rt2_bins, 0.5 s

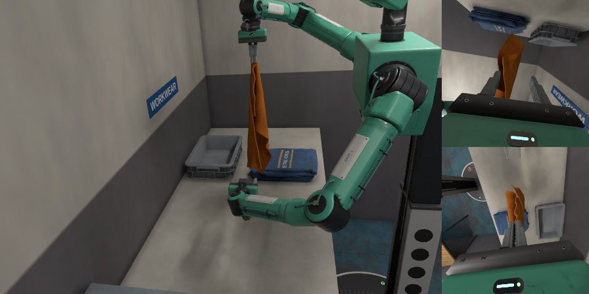R 544 -166 702, -1 1 -100, 100 0 -1, 3. L 568 55 247, 1 -99 -14, 100 1 1, 61. Base. Camera 350 1309 1016, 22 -88 -43, -98 -20 -9

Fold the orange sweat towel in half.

0 128 129 128 128 128 128 246 128 129 128 128 128 128 114 128 128 128
